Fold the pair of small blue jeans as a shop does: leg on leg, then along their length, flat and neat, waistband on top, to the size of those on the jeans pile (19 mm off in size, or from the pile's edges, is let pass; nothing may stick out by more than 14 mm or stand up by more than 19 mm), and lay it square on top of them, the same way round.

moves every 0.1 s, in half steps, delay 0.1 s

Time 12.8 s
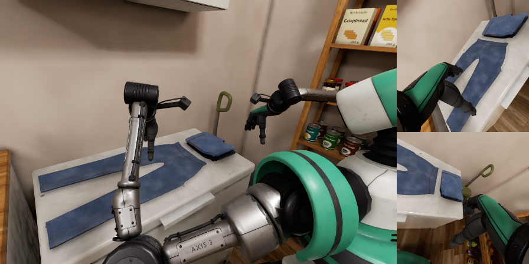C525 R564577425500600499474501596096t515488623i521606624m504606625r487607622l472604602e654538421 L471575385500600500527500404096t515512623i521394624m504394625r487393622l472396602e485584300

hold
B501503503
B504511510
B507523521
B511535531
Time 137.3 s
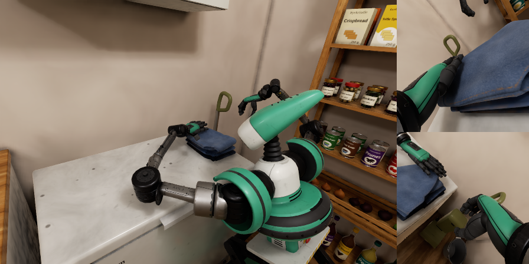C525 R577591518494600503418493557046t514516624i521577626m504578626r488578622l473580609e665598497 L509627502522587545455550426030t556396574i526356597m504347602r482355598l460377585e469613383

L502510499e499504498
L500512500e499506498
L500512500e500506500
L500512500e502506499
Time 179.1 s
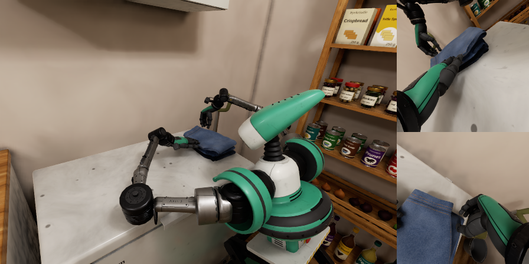C525 R521615521501599486436511576026t515527624i521567626m504568626r488567621l472570609e619590507 L494635466519596520433527431030t556396574i527357597m504347602r482355597l461379588e467613361

hold
R500500500
Lm501507509
hold
R499502503
Li500499500
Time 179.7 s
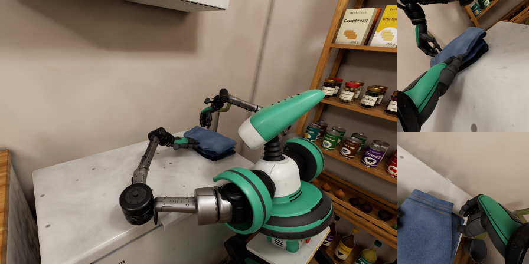C525 R521615521500599486435511576026t515527624i521567626m504568626r488567621l472570609e619590507 L494635466519596520433528431029t556396574i527357597m505347602r482355597l461379588e467613361

Lm500507507
hold
Lm500507506
hold
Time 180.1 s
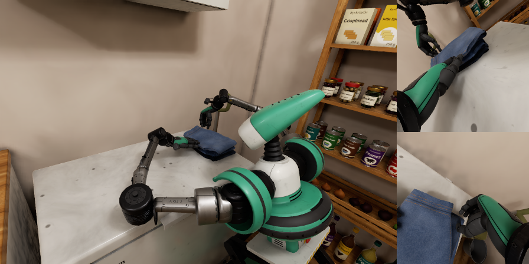C525 R521615521500599486436511576026t515527624i521567626m504568626r488567621l472570609e619590507 L494635466519596520433528431030t556396574i527356597m504347602r482355597l461379588e467613361

Ll500501501
Li500500499l499498497
R499502498
R499508498 Li499501500
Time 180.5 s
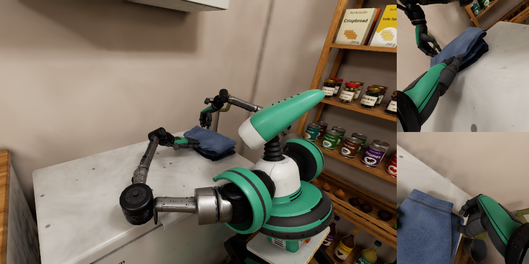C525 R521615521500599486436511576026t515527624i521567626m504568626r488567621l472570609e619590507 L494635466519596520433527431030t556396574i527356596m504347601r482355597l461380589e467613362

R499512496
R497512497 Lm501507508
R497510499 Li500500501
R497510499
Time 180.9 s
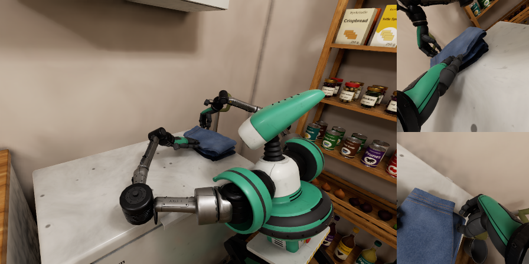C525 R520617520500599486435511576026t515527624i521567626m504568626r488567621l472570609e619591508 L494635466519596520433527431030t556396574i526357596m504346601r482355597l460379588e467613361

R500512500
R500512500 Li500501501l500498497
R500512500
R500512500
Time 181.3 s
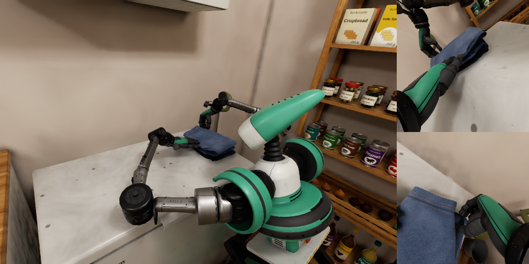C525 R520619520500599486435511576026t515527624i521567626m504568626r488567621l472570609e619592508 L494635466519596520433527431030t556396574i527356597m504346602r482355597l461379588e467613361

R500514500
R500512500 Lm501508508
R500512500
R500500500
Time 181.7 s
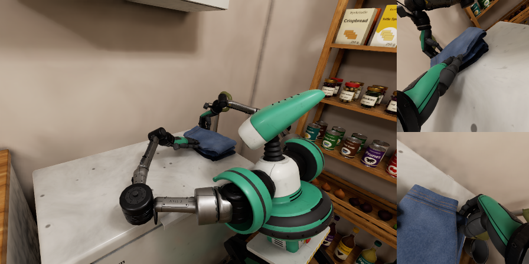C525 R520621520500599486436511576025t515527624i521567626m504568626r488567621l472570609e619593508 L494635466519596520433527431030t556396574i527357597m504347602r482355597l461380588e467613361

Rt500499500
hold
hold
hold
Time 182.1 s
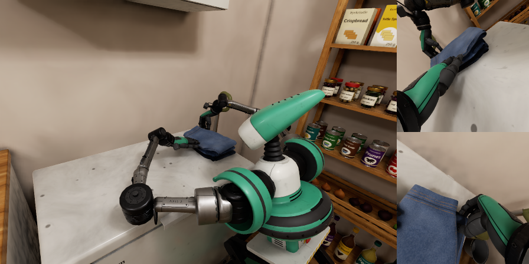C525 R520621520501599486436511576026t515527624i521567626m504568626r488567621l472570609e619593508 L494635466519596520433527431029t556396574i527357597m504347602r482355597l461380588e467613361

Li501501501
hold
R500502500
R500504500t500499501
hold
R500504500
hold
Rt499498500 Li500499500
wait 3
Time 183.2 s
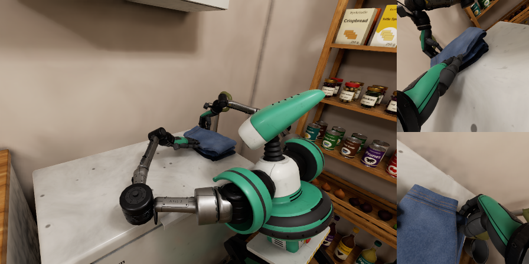C525 R520621520500599486436511576026t515527624i521567626m504568626r488567621l472570609e619593508 L494635466519596520433527431030t556396574i527356597m504347602r482355597l461380588e467613361

Rt499501500i500497500m500497500r500498500l500497500
R500506500t500505500i500494500m500494500r500496500l500495500 Li500501500
Ri500494500r500496500l500494500
Rt500505500i500494500m500494500r500496500l500494500 L500506500
Rt500506499i500493499m500494499r500496500l500494500
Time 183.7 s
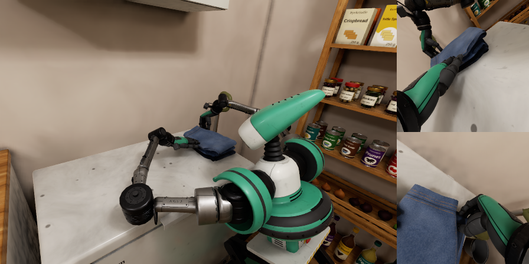C525 R520621520500599486436511576019t515528625i521562626m504563626r488564621l472564609e619593508 L494635466519596520433527431029t556396574i527357596m504347602r482355597l461380588e467613362

Rt500502499i500492499m500493499r500496500l501494500
Ri500492499m500494499r500495500l501494500
R498506501m500494500r500495500l500494500
Rt499502500i500493499m500495500r500495500l500494500 Li499500501
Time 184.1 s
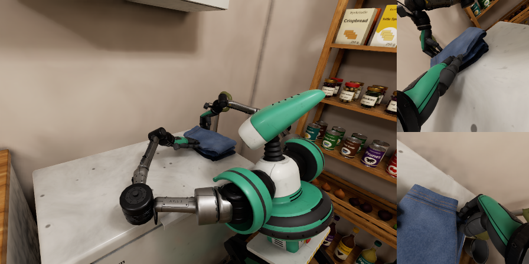C525 R520621520500599486436511576014t516528624i521557626m504556625r488558621l473557609e619593508 L494635466519596520433527431030t556396574i527357596m504347602r482355597l461380588e467613362

Ri500493499m500494500r500495500l500494500
Ri500493499m500494499r500495500l500495500 Lm501507508
Ri499492498m500493499r500495500 Li500501501
Rt500511498i499494498m501497499r500494500
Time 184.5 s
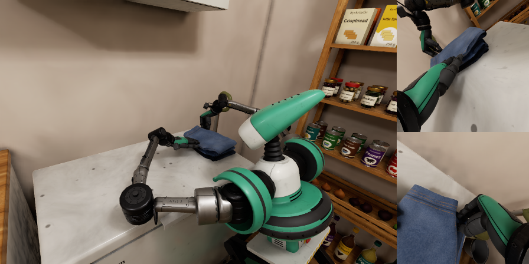C525 R520621520500599486436511576010t515527625i522553626m504551626r488552622l472550610e619593508 L494635466519596520433527431030t556396574i526356597m504347602r482355597l461380588e467613361

Rt501519495i499490496m501496497
Rt502526492i499488495m501495497
Rt503525492m500494497
Lm501507507
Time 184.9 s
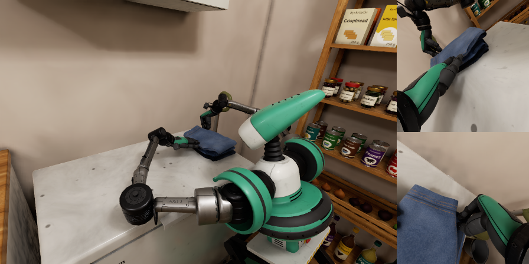C525 R520621520500599486436511576002t515531624i522547624m504549625r488547622l472549610e619593508 L494635466519596520433528431029t556396574i526357597m504347602r482355597l461380588e467613361

Ri498490496m500494497 Li501500500
Rt502524492i497490496m501494498
hold
Rt502524492m501494497 Lm501507507
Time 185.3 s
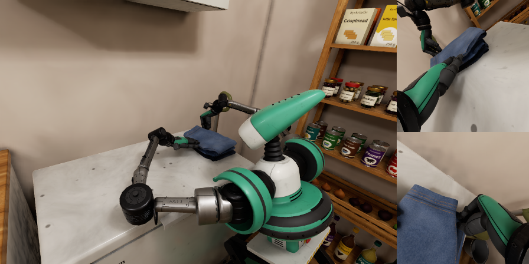C525 R520621520500599486436511576001t515532625i522548625m504548625r488547622l472549610e619593508 L494635466519596520433528431029t556396574i527357597m504347602r482355597l461380588e467613361

R498506501i499488495
Rm501493497 Lm501507507
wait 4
Rt503524492
hold
hold
hold
R498500501 Li500501500
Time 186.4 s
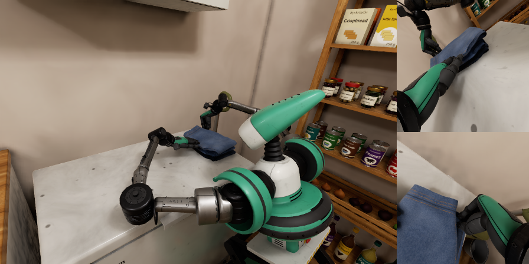C525 R520621520500599486436511576000t514533625i521548625m504547626r488547622l472549610e619593508 L494635466519596520433527431030t556396574i527356597m504347602r482355597l461380588e467613362

hold
R499502503 Lm501507507
R501500504
R502498506 Li500500501
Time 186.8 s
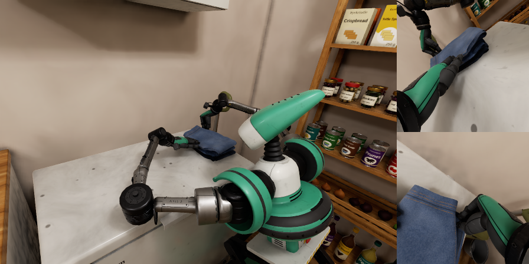C525 R520621520501599486435511576000t514533625i521549625m504547626r488547622l472549610e619593508 L494635466519596520433527431029t556396574i527357596m504347602r482355597l461379588e467613362

R501498508 Li500501501
R501500508 Li500500501
R504500509
R504500511
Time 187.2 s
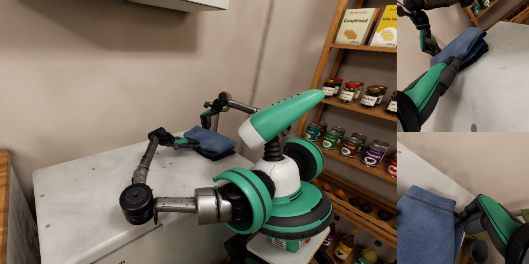C525 R521620522501599486435511576000t515533625i521548625m504547626r488547622l472549610e619593508 L494635466519596520433527431030t556396574i527356597m504347602r482355597l461379588e467613362

R504498511
R504500511
R506500511
hold
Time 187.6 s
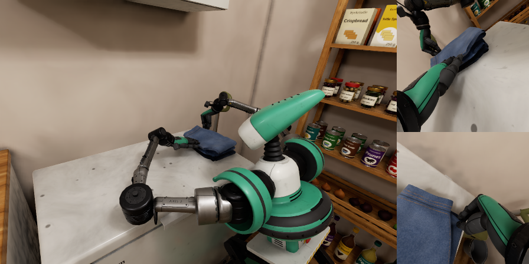C525 R522620524501599486435511576000t515533625i521548625m504547626r488547622l472549610e620593508 L494635466519596520433527431030t556396574i527356597m504347602r482355597l461379588e467613362

R502500506
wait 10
Lm501507508
Li500501500
hold
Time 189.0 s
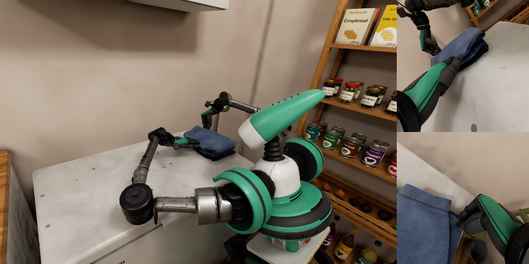C525 R522620524501599486435511576000t515533625i521548625m504547626r488547622l472549610e620593508 L494635466519596520433527431030t556396574i527357597m504346602r482355597l461379588e467613362

hold
hold
Li499500501
hold
Li500500501
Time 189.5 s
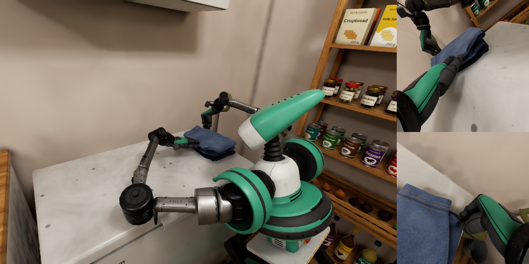C525 R522620524501599486435511576000t515533625i521548625m504547626r488547622l472549610e620593508 L494635466519596520433527431030t556396574i526356597m504347602r482355597l461379588e467613362

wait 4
Lm500507507
Li500501500
hold
hold
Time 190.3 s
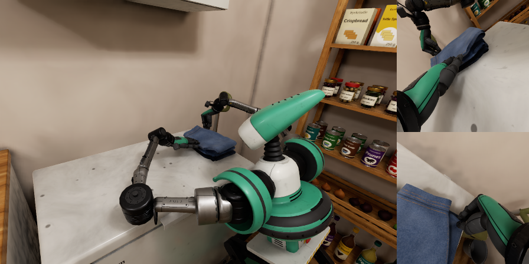C525 R522620524501599486436511576000t515533625i521548625m504547626r488547622l472549610e620593508 L494635466519596520433527431029t556396574i526357597m504347602r482355597l461379588e467613362

Lm501507507
hold
hold
hold
Li501500501
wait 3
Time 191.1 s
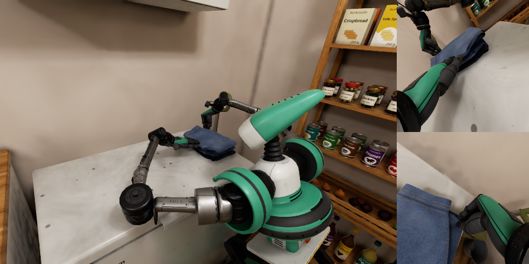C525 R522620524501599486435511576000t515533625i521548625m504547626r488547622l472549610e620593508 L494635466519596520433527431030t556396574i527357597m504347602r482355597l461379588e467613362

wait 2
R499500503
R498500505
R498500507
R498500507
R496500508
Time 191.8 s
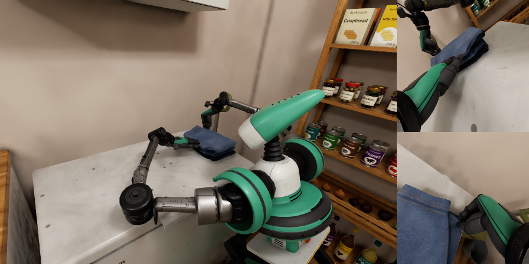C525 R522620525501599486436511576000t515533625i521548625m504547626r488547622l472549610e620593508 L494635466519596520433527431030t556396574i527357597m504347602r482355597l461379588e467613362

R496500508 Li500501500
R496500508
R496498508
Li500500501
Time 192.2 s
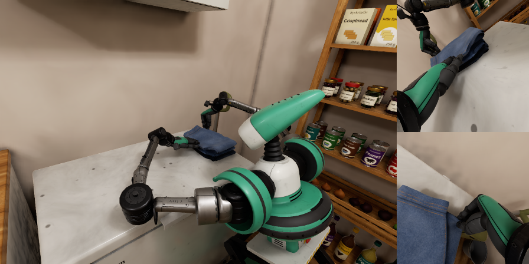C525 R521620526501599486435511576000t515533625i521548625m504547626r488547622l472549610e619593508 L494635466519596520433527431029t556396574i527357597m504347602r482355597l461379588e467613362

R498500505 Ll500501501
R498500505 Ll499498497
R498500505
Li499500500
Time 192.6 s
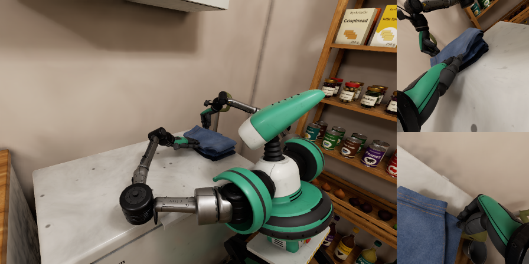C525 R521620527501599486435511576000t515533625i521548625m504547626r488547622l472549610e619593508 L494635466519596520433527431030t556396574i527356597m504347602r482355597l461380589e467613362

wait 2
R499500503
Li500501501
R497500503
R496502506
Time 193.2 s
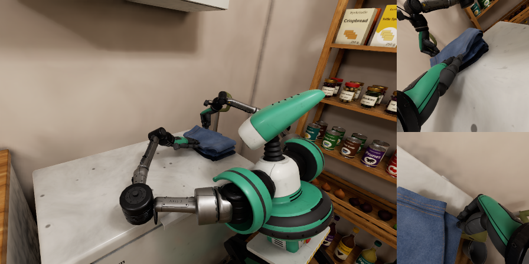C525 R521620527501599486435511576000t515533625i521548625m504547626r488547622l472549610e618593508 L494635466519596520433527431030t556396574i526357597m504347602r482355597l460379588e467613362

hold
R497500503 Ll500498497
hold
R498500501
